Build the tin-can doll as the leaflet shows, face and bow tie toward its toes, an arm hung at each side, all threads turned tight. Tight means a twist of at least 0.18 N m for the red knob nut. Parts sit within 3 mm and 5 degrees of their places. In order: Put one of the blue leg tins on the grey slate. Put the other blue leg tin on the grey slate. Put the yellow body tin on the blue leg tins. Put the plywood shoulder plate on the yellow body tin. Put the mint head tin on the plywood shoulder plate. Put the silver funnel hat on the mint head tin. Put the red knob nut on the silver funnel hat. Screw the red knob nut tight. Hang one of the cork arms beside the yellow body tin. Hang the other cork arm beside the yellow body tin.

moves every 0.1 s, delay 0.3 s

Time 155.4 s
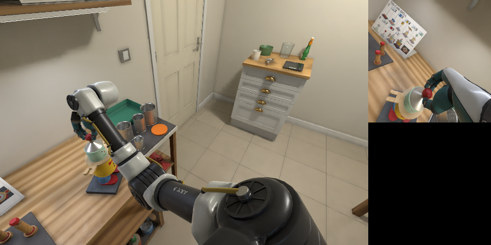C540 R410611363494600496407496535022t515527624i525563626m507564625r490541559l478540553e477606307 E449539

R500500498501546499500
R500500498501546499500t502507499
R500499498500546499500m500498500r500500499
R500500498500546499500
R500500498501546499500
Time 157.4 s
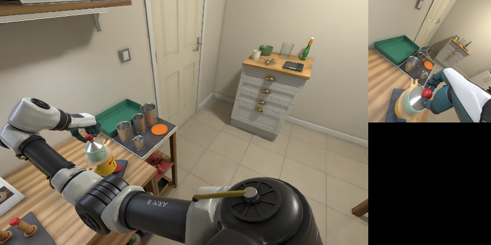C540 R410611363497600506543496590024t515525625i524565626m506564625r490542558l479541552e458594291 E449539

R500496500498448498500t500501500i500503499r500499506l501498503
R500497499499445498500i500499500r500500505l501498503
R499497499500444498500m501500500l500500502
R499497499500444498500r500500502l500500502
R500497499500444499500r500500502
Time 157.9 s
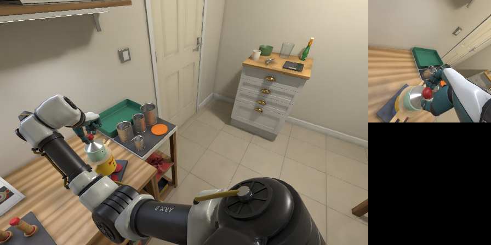C540 R410611363499600500466500594034t515522625i524572625m506571625r490540563l479539556e465604291 E449539

R500497498500443500500l500500502
R501498498499444501500
R501498498499444501500
R501498499499445501500
R500497499499447500500
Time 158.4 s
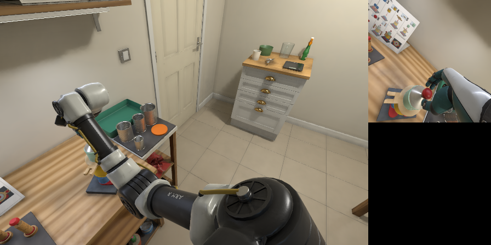C540 R409610363501600500403501524033t515523625i524571626m507571625r490540566l479539559e475604307 E449539

R500497499499450500500
R500497498499458500500
R501498498500469501500
R501498498500476501500
R501498498500479500500
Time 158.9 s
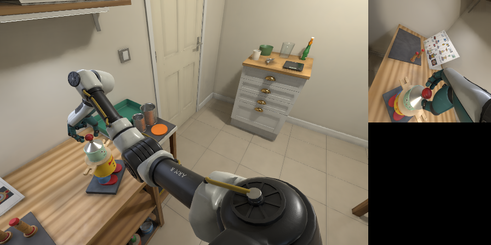C540 R409610363501600500419501441033t515523625i524571626m507571625r490540566l478539559e473585320 E449539

R501497498500485500500
hold
hold
hold
hold
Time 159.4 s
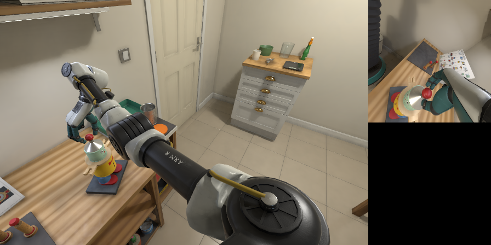C540 R410610363500600500441500419033t515523625i524571626m507571625r490540566l478539559e468570323 E449539

hold
R501498497
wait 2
Rt500504500i500496500m500496500
Rt500506500i500494500m500495500
Rm500495500
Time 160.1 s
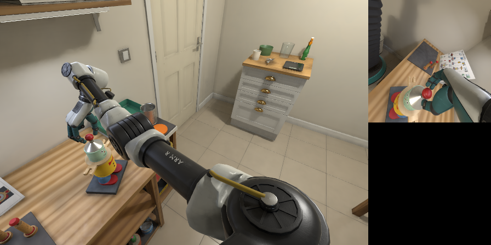C540 R410610363500600500441500419033t515523625i524571626m507571625r490540566l478539559e469570322 E449539

Rt499505500i500494500m500495500
Rt499500500i500494500m500495500
Rt500502500i500498500m500499500
Rt501506498i499497499m500498499r500500499l500501499
Ri499498499r500500497l501501498
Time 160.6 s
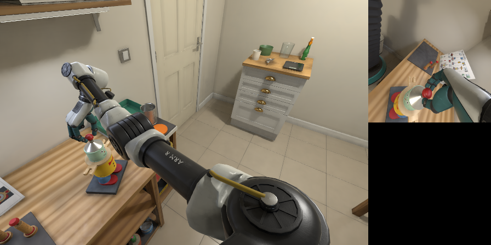C540 R410610363500600500441500419023t515527625i524565626m507565626r490540566l478539559e468570322 E449539

Rt501509498i500496499m500497499
R501498498500507500500t500507499i500496499r500500497l501500498
R501498498500516500500r500500497l500500498
R501498498500521500500
R501498498500526500500
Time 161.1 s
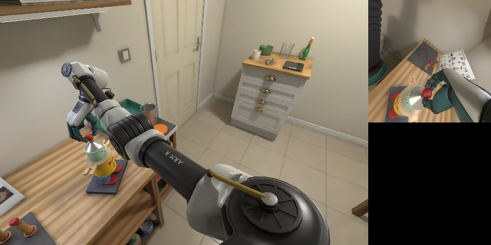C540 R410610363500600500438500421022t515527625i524564626m507565626r490540564l479540557e469572322 E449539

R501498498500535500500t503507499m499496499r500501499l500501499
R501498498500543500500
R500499498500548500500
R500499497500552499500
R500498498500554499500
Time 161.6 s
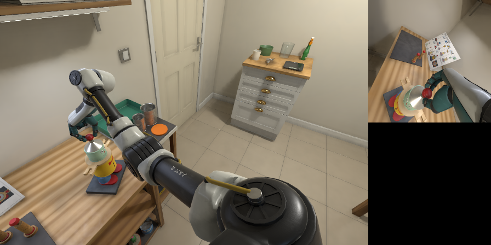C540 R410610363500600500407500463022t514528625i524564626m506565626r490541561l478540555e476593318 E449539

R500498498500554500500
R500499498501554500500
R500499498501554499500
R500499498500554498500
R500499498500553498500
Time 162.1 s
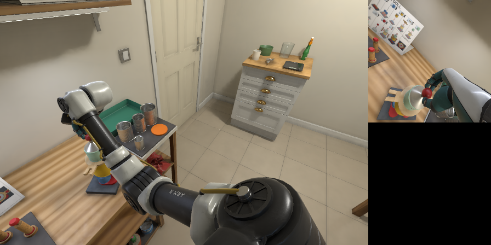C540 R410610363499600499415500552022t515528625i524565626m506565626r490541561l478541555e473606302 E449539

R500499499500553499500
R500499499501553499500
R500499498501554499500
R500499498500553499500
R500499499500548499500
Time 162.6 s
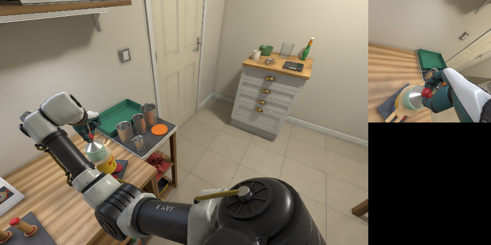C540 R410610363499600499491501600022t516527625i524564626m506564626r490541561l478541555e463601291 E449539

R500498499500541499500
R501498499500525500500
R501498499500511500500
hold
hold
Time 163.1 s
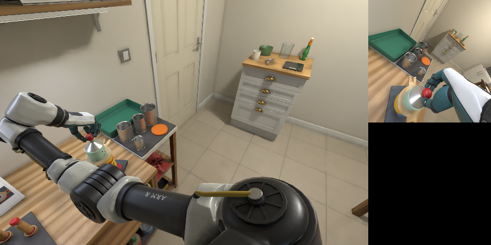C540 R410610363500600500561500579022t515527625i524564626m506564626r490541561l478541555e455585296 E449539

hold
R501499498500498500500t501504499i499498499m500499499
R500499498500496500500t500501500i500500501m500500501
R500498498500492500500t500498500i500502500m500502500
R500498499500487500500t500496500i500504500m500505500
R500499499501478500500t500494499i500508499m500508499r500500501l500500501
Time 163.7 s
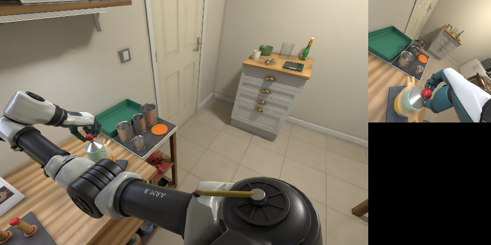C540 R410610363501600500561500579022t516526625i524564626m506564626r490541561l478541555e455585296 E449539

R500499498500467501500t500496499i500506499m500506499r500500502l500500502
R500498497500458501500t500499500i500503500m500503500
R501497498500452500500t500501500r500500502l500500502
R501498499501449500500r500500502l500500502
R501499499501449500500r500500502
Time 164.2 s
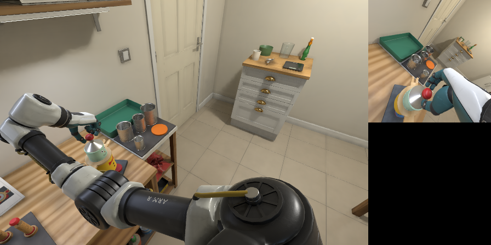C540 R410610363500600499528501596035t515521624i524571625m506571625r490541562l478540556e460596291 E449539

R500499499501448500500r500500502
R500498499500448500500l500499501
R500498499500448500500r500499501
R500497498500448501500
R500497498499448501500l501499501
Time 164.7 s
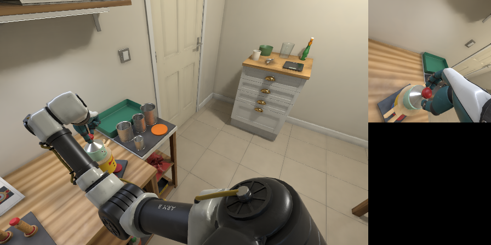C540 R410610363501600500443500582034t516522625i524571626m506571626r490541565l478540558e469606296 E449539

R501497498499448500500
R501498498499448500500
R501498499499449500500
R500498499499452500500
R500498499499454500500
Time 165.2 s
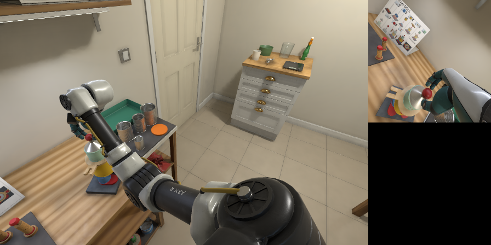C540 R410610363501600501400501506034t516522625i524571626m506571626r490540566l479539560e476600312 E449539

R501498498499461501500
R501497498500469501500
R501498498500475500500
R500497498500481500500
R501498498500490500500
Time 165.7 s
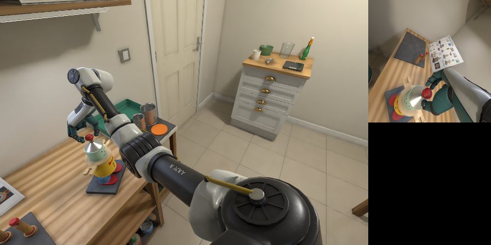C540 R410610363500600500425500434034t516522625i524571626m506571626r490540566l479539560e472580321 E449539

hold
hold
hold
Rt499506500i500493500m500494500
hold
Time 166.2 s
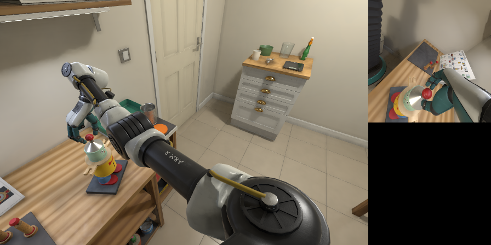C540 R410610363500600500441500419034t516522625i524571626m506571626r490540566l479539560e469570323 E449539

Ri499493500m500494500
Rt500505500i499493500m500494500
R501498497t500500499i499498500m500494500
Rt500503499i500497499m500499499
Rt501506498i500496498m500499498r500501498l500501498
Rr500500497l500500497
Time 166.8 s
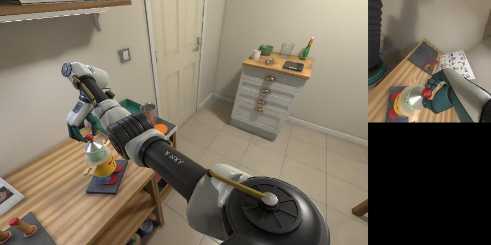C540 R410610363500600500441500419023t515527625i524564627m506564626r490540566l479539560e469570323 E449539

R501498499500505500500i499497499
R501498498500514500500r500500497l500500498
R501498498501521500500
R501498498501526500500
R501498498500533500500r500501499l500501499
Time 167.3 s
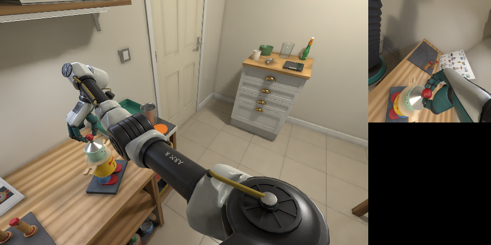C540 R410610363500600499437500422022t515527624i524564626m506565625r490540563l479539557e470575322 E449539

R501498498500540500500
R500498498500546500500
R500498498500550500500
R500498498500553500500
R500498498500553500500
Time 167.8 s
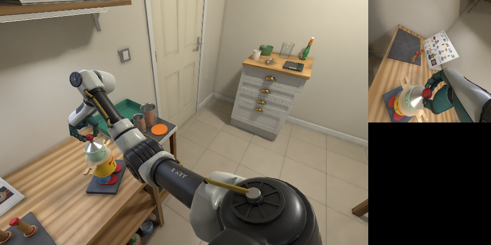C540 R410610363500600500405500468022t514528624i524565626m506565625r490541561l478540555e477596316 E449539

R500498498500553500500
R500498499500553499500
R500498499500553499500
R500498499500553499500
R500498498501553499500
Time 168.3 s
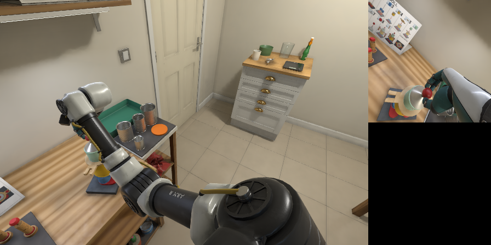C540 R410610363499600499417500555022t514528624i524565626m506565625r490541561l478540555e471606299 E449539

R500498499501553498500
R500499499500553498500
R501498499500553499500
R501498498501549500500
R501498499501543500500
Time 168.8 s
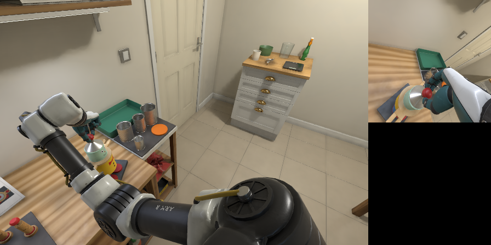C540 R410610363500600499494501600022t515527624i524564626m506565625r490541561l478540555e461599291 E449539

R501498499500528500500
hold
R501498498500503500500
hold
hold
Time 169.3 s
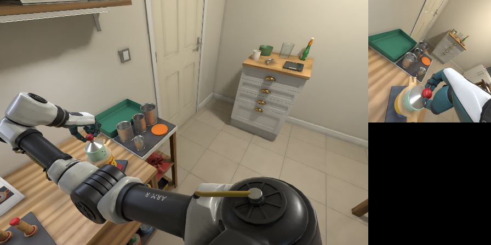C540 R410610363500600500559500581023t514527624i524564626m506565625r490541561l478540555e456586295 E449539

R500498499500498500500t501503500i500498500m500499500
R500498499500496500500t500501500i500499500m500499500
R501498498500493500500t500498500i500502500m500502500
R501499498500488500500t500497500i500504500m500504500
R500499498500478500500t500496500i500505500m500505500
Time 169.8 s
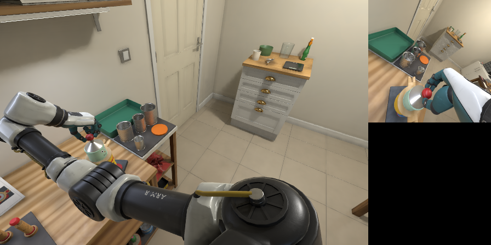C540 R410610363500600500558500581023t515526624i524564626m506564625r490541561l478540555e456586295 E449539

R500498498500467500500t500497500i500506500m500504500r500500501
R500498498500458500500t500499500m500503500r500500502l500500502
R500498499500452500500i500502500r500499503l501499503
R501498499501450500500r500499503
R501498499501449501500r500500502l500499502
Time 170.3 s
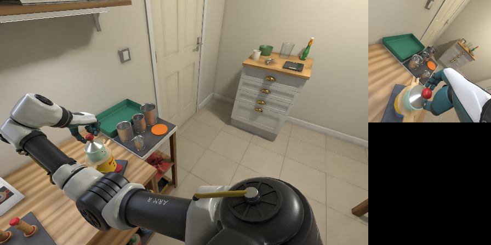C540 R410610363500600499524501597033t514522624i524570626m506569625r490541561l478540555e460597291 E449539

R501498499500449501500r500500502
R500498499500449500500l500500501
R500498498500449500500
R500498498500449500500
R500498498500449500500
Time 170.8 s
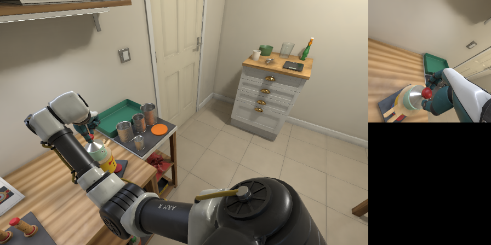C540 R410610363500600500441500581034t514522624i524571626m506571625r490540565l478539559e469606296 E449539

R500498498499449501500
R501498498499449500500
R501497499499449500500
R501498499499451500500
R501498499499454500500
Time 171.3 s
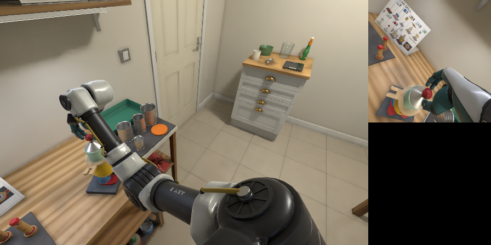C540 R410611363501600501400501505034t514522624i524571626m506571625r490540566l479539559e476600312 E449539

R501498498499461500500
R500497498499469500500
R500498498500475500500
R501497498500481501500
hold
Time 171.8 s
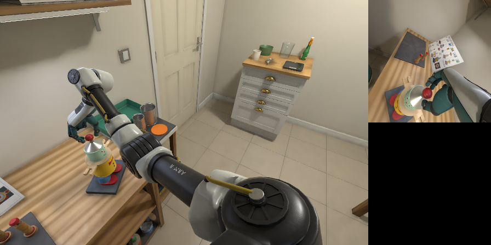C540 R410611363501600500425500434034t514522624i524571626m506571625r490540566l479539559e471580321 E449539

hold
hold
hold
Rt501506500i500493499m500495500
hold
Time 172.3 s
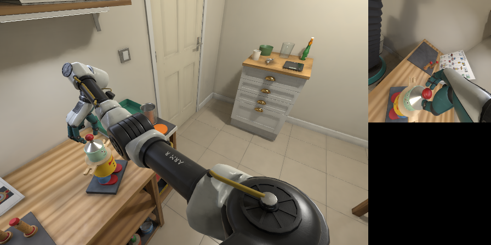C540 R410610363500600499441500419034t514522624i524571626m506571625r490540566l479539559e469571323 E449539

Ri500493500
Rt500505500i500495500m500495500
Rt500499500i500501500m500495500
Rt500501500i499498500m501500500
Rt500506498i499496499m500499499r500500499l500500499
Rm500500499r500500497l500500498
